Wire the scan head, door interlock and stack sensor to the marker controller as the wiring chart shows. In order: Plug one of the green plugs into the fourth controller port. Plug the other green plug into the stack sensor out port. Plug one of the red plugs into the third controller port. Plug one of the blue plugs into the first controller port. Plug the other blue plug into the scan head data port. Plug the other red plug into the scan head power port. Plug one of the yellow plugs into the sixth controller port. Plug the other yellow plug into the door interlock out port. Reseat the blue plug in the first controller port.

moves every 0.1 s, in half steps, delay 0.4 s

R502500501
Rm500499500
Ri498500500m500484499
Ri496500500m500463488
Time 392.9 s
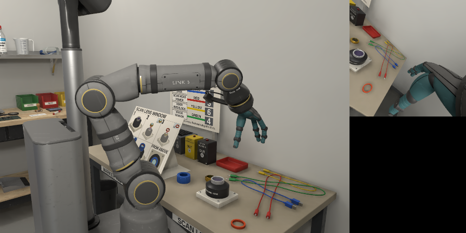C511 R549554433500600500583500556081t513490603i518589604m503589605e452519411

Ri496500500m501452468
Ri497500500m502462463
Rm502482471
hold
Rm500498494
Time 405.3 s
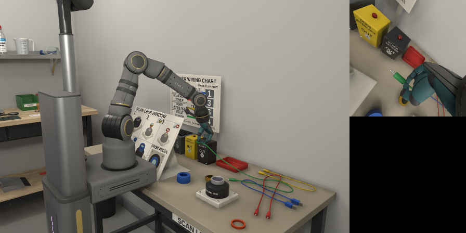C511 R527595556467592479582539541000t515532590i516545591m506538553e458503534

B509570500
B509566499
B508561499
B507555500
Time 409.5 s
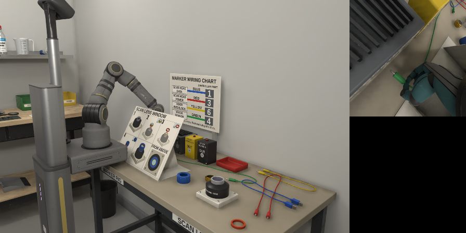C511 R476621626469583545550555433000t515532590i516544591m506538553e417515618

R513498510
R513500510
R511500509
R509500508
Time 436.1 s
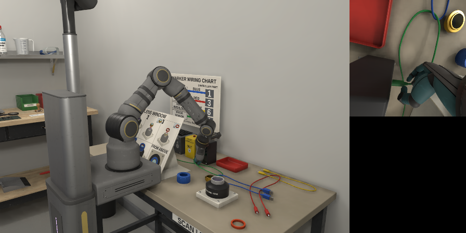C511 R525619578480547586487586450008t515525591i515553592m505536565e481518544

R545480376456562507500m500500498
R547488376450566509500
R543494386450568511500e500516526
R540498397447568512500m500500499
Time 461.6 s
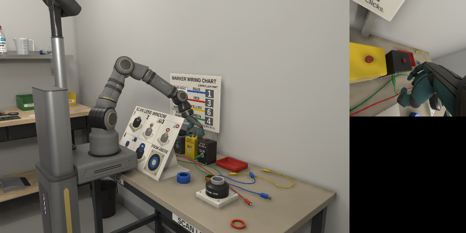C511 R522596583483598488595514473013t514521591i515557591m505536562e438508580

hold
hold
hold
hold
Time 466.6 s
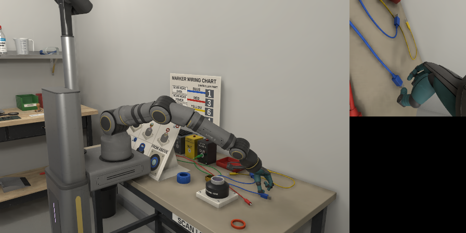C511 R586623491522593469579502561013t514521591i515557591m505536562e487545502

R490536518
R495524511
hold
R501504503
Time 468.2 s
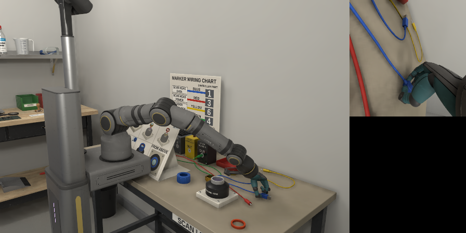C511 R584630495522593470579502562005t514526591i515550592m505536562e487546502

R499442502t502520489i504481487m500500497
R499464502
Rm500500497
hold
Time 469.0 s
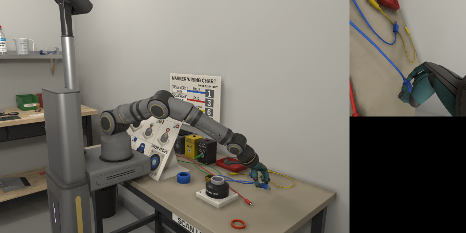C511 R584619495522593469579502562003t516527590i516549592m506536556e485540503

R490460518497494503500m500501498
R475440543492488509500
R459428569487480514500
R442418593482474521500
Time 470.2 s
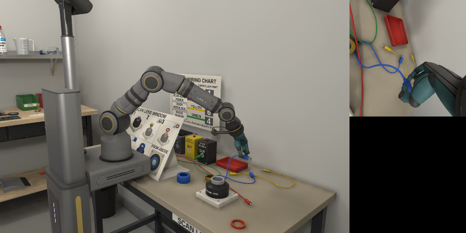C511 R568597519515589457559527576004t516527591i515549592m506537553e477517518

R398482635456472522500
R398488635454472521500
R396492634453472519500
R397496632452472516500
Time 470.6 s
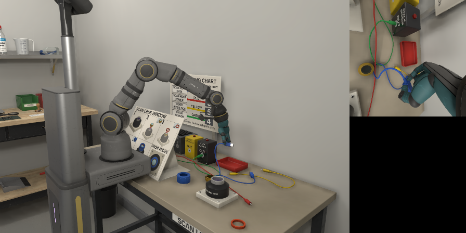C511 R555591537513582444543547578004t516527591i515549592m506537553e469508532

R399500628452472514500
R405502618454476511500
R414504607458478510500
R427504593464482508500
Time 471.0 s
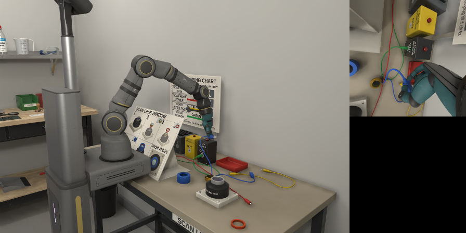C511 R537588560515565426522571567004t516527591i515549592m506537553e465505542

R437506580469484506500
R457504553479490504500
R477502529488494502500
hold
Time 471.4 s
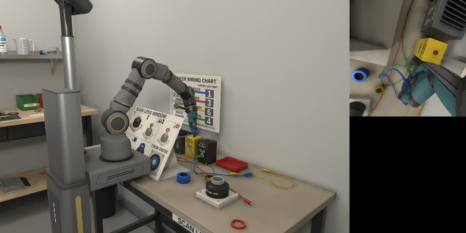C511 R522588578522547415509586550004t516527591i515549592m506537553e465507553

hold
hold
hold
hold
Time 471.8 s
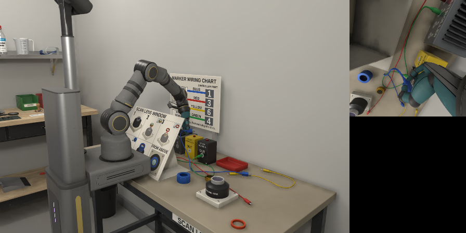C511 R516588586526537411505592540004t516527591i515549592m506537553e466511560

hold
R503498497
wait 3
R500500500
hold
hold
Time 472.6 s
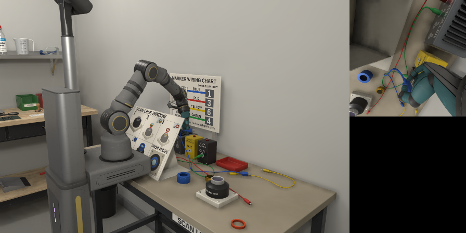C511 R516588586527537411505592540004t516527591i515549592m506537553e466511560

B500503500
B500513500
Rt500520488 B500528500
B500543500
B500554500
B500560500
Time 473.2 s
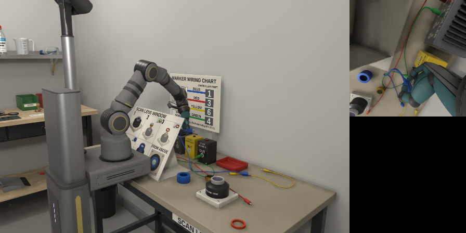C511 R516588587526537411505592540004t516527591i515549592m506537553e466511561

B499562501
B499561501
B500556500
B500546500
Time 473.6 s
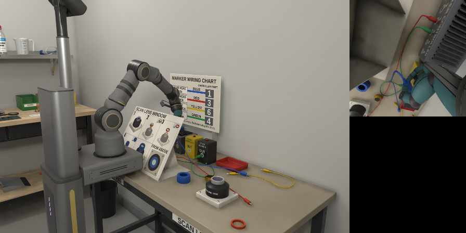C511 R504588601526537411505592540004t514527591i515549592m506537553e456511573

B500533500
B500518500
hold
hold
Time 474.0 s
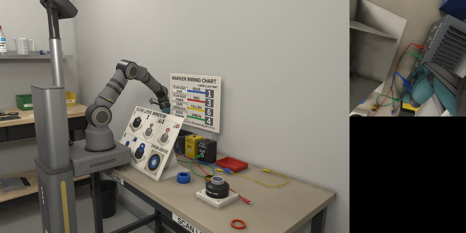C511 R488588620527537411505592540004t514527591i515549592m506537553e440511592

hold
hold
hold
hold
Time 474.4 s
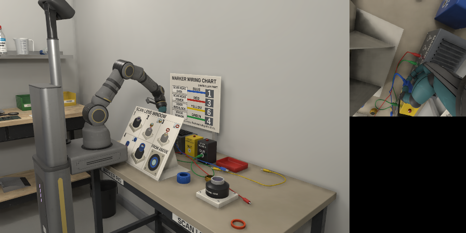C511 R484588625527537411505592540004t514527591i515549592m506537553e434511599

hold
hold
hold
R488508512491484500500
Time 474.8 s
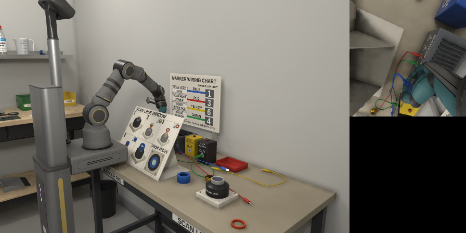C511 R484588625527537411505592540004t514527591i515549592m506537553e434511599

R475518526485466500500
R456532546478450499500
R440542559477444499500
R428560571477440497500
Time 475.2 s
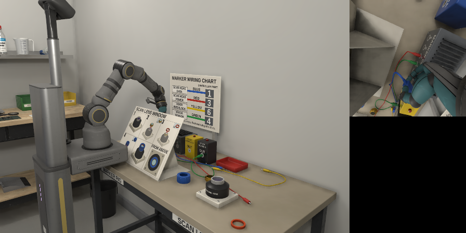C511 R484588625527537411505592540004t514527591i515549592m506537553e434511599

R422576575478440495500
R428590571479438493500
R436596562482438492500
R450590550482436490500
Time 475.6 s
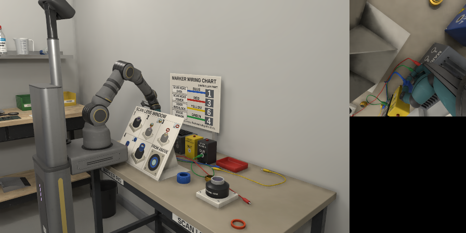C511 R479592631545529416498595531004t513527591i515549592m506537553e433512603

R461582540486436492500
R475568526490448493500
R487556514493466495500t504519488i505481484
R497538507496482498500
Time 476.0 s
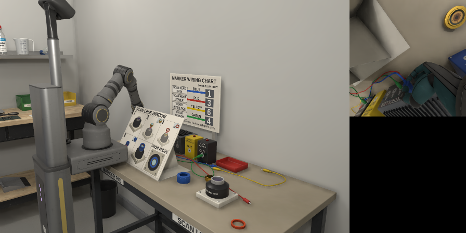C511 R469604642571518432493598518004t513527591i515549592m506537553e430518613

R499526502
R499512502500496500500
R500506500
hold
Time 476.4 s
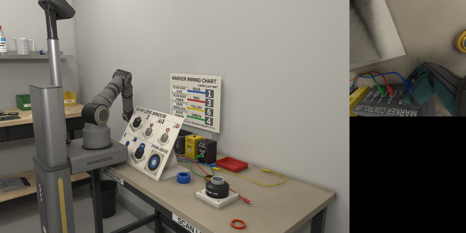C511 R464617649589510456494599508004t513527591i515549592m506537553e428524621

hold
hold
R503498499
R507498499
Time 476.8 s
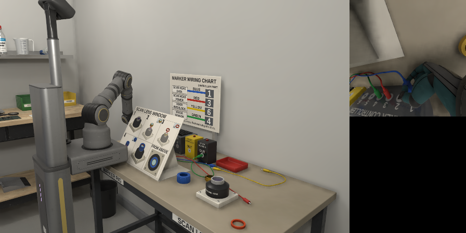C511 R464619649590509458493599508004t515527591i515549592m506537553e427526622

R511496500
R514496502
R515496505
R515498506
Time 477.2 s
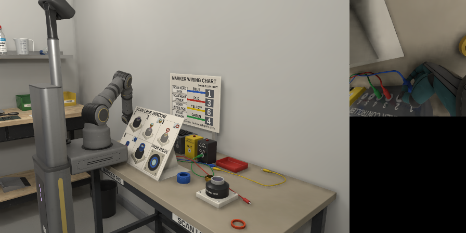C511 R464619649590509458493599508004t515527591i515549592m506537553e427526622

R514500508
R514500508
R512500507
R509500508
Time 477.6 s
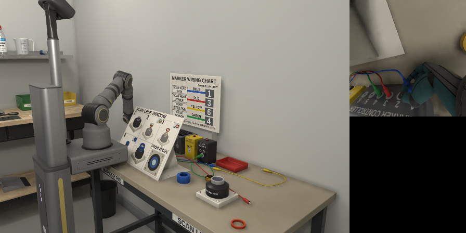C511 R466619650590509458493599508004t515527591i515549592m506537553e428526622

R509500510
R503500499
R502498496
hold
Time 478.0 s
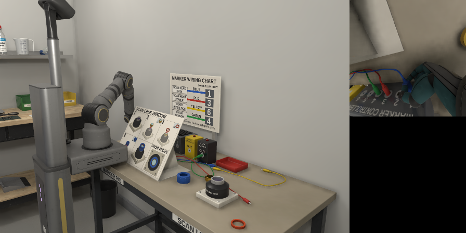C511 R467619651590509458493599508004t515527591i515549592m506537553e429527622

hold
hold
hold
R502498496
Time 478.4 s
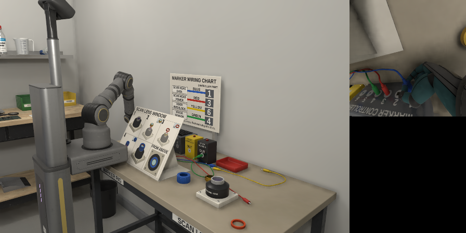C511 R468619651590509458493599508004t515527591i515549592m506537553e429527623

R495496491
R488496486
R488496486
hold
hold
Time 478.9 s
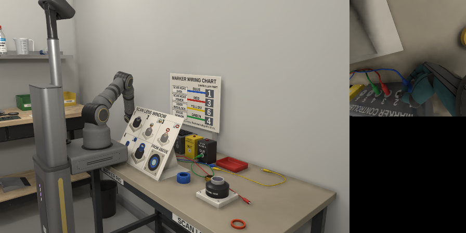C511 R468619651590509458493599508004t515527591i515549592m506537553e429527622

hold
hold
R502500501
R503502503
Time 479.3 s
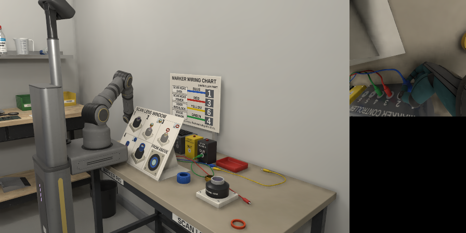C511 R466619649590509458493599508004t516527591i515549592m506537553e428526622

R504502506
R508502508
R511500509
R511500509
R511500509
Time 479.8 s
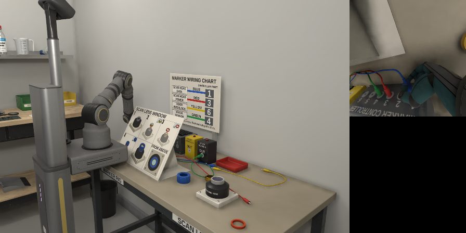C511 R466619649590509458493599508004t516527591i515549592m506537553e428526622

R509500508
R507500509
hold
R503500499
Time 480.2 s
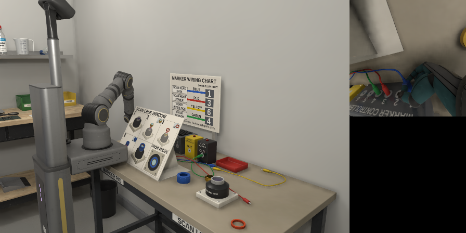C511 R467619651590509458493599508004t516527591i515549592m506537553e428527622

hold
R503498497
hold
hold
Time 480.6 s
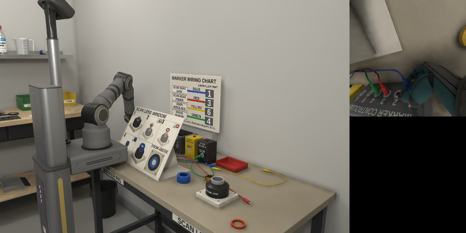C511 R468619651590509458493599508004t516527591i515549591m506537553e428528623

hold
R496498494
R488498488
R486498487
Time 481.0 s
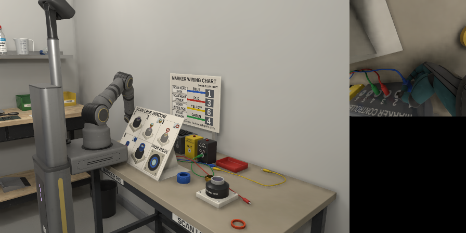C511 R468619651590509458493599508004t516527591i515549592m506537553e428527623

hold
hold
hold
hold
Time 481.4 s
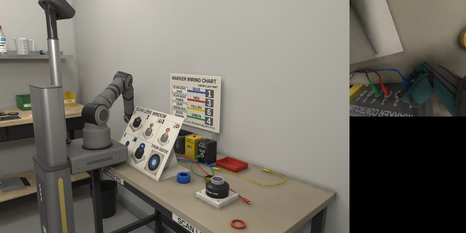C511 R467619650590509458493599508004t516527591i515549592m506537553e428527623

R503498499t499520488i504481486
R504498500
R507498503
R510498507
R512500507
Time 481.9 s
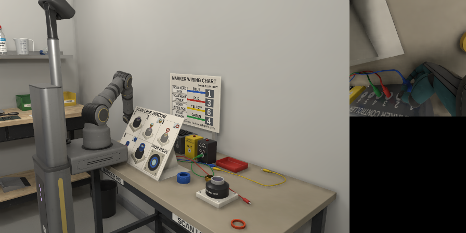C511 R466619650590509458493599508004t516527591i515549592m506537553e428526622

R512500507
R510500507
R509500508
R507502509
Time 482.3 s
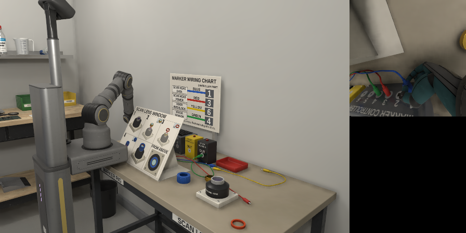C511 R466619650590509458493599508004t514527591i516549592m506537553e428526622

hold
hold
R503500503
hold
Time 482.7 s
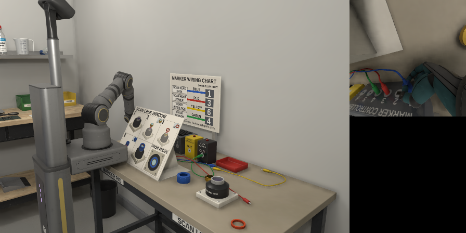C511 R468619651590509458494599508004t514527591i516549592m506537553e428527623

hold
R505500504
R508500506
R512500507
R515500511
R519500512
R520500513
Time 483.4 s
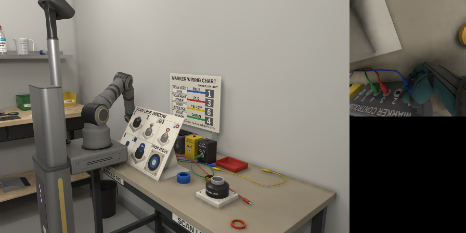C511 R468619652590509458494599508004t515527591i516549592m506537553e428528623

R519500512
R513498510
R507498505
R502500501
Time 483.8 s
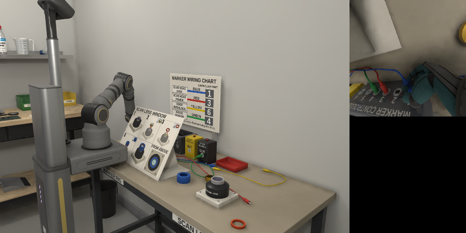C511 R469619653590509458494599508004t515527591i516549592m506537553e429528623

R497500497
hold
R497500497
hold
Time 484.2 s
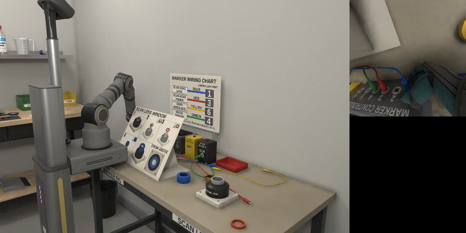C511 R470619653590509458493599508004t515527591i516549592m506537553e429529623

R499500497499502502500
Rt503520488i504481485
hold
Rt502517490i503483487
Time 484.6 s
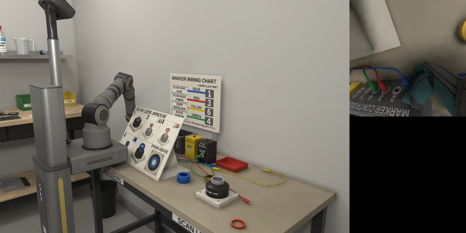C511 R470619653590509458494599508004t514527591i516549592m506537553e429528623

R503498499t501508497i501492496
R504496500t500499500i501500500
R506496501i500501500
R506496501502500501500t500498500i500502500
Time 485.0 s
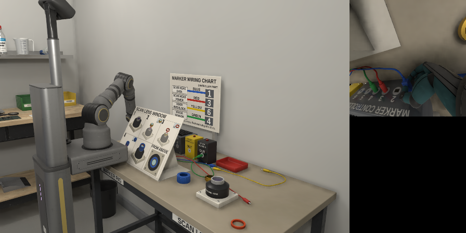C511 R470619653590510457493599508004t514527591i516549592m506537553e429528623

R500496496508500506500t500497500i500502500
R490496489517502512500t500495500i500505500
R481496483520502515500t500497500i499505499m500499504
R477498477516502513500t500499500m500500505
R482498481510502511500m500500505
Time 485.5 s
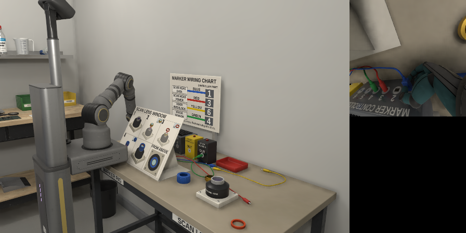C511 R470619653590510457493599508007t514526591i515551592m506537553e429528623

Rt501501500i499500500m500500505
Ri500499500m500500505
R499500497
hold
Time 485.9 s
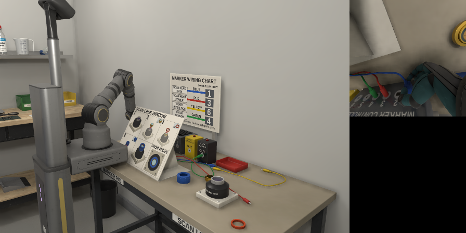C511 R468619651589519458487598516012t514522591i515556592m506537555e429524619

hold
Rt500504500i500496500m500500501
R500502500
Ri501495500
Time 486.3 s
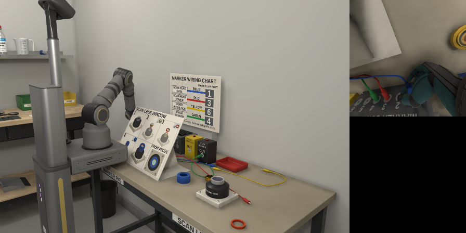C511 R466619650588522458484597519011t515523591i514555591m506537562e429522618

Rt500503499i501495500
R500500500
Rt500502500i500497500
Rt500502500
Rt500502500
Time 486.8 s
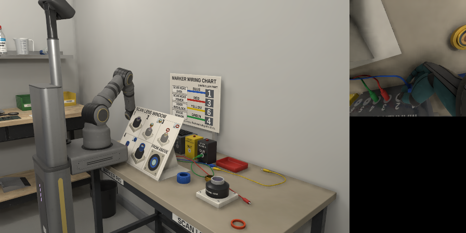C511 R466619650588522458484597519006t515526591i515552592m506537562e429522618

Rt500500499i500499500
Rt500504498i501495498m500500499
Rt501508496i502491495m500500497
R506500502i502491495
R508500506i501492496m500500497
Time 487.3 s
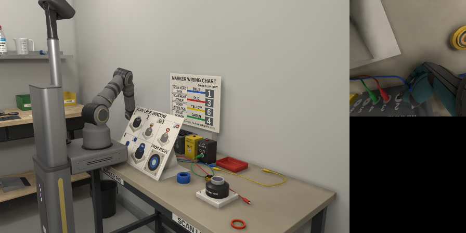C511 R466619650588522458484597519001t515529591i515548592m506537562e429522618

R512500507t500506498i500493497m500500497
R513498510t500505498i500495497
R515498511501500498500t500504499i501496498m500500497
R515498511t499503499i501497498
R515498511t499502500i500497499m500500497
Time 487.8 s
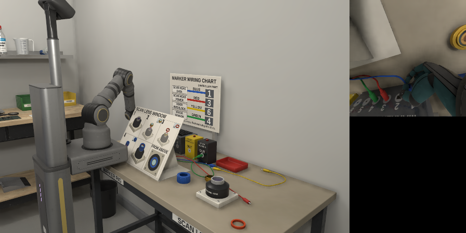C511 R466619650588522458484597519000t516530590i517545591m506537560e429522618

Rt499501500m500500499
Ri500498499m500500501
hold
Rt499501500m500500502
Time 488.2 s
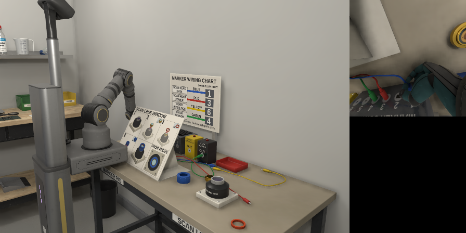C511 R467619651588522457485597519000t516531590i516546592m506537556e430523619

Rt499502499i500497499
Rt499503499i500496499
Rm500500499
R507498503t499504499m500500498
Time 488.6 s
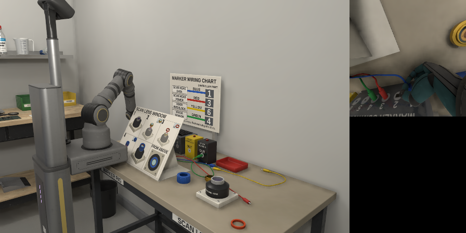C511 R467619652588522457485597518000t516530590i516546591m506537556e430524619

R503498499
R498498495t500503499m500500498
R498498495t500502499m500500499
Ri501497499m500500501
Rt500501500
Ri500498499m500500503
